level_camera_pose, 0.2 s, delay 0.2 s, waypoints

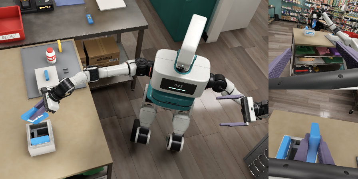R -396 1273 779, -69 68 -25, -35 0 94, 22. L 564 1193 813, -99 13 -3, -8 -35 93, 128. Base. Camera 1471, 8 79 61, 100 -10 0
R401818445431568475465500594022 L641798453401513497492465593128 B500500500

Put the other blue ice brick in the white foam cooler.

R414816455433548443438506578000
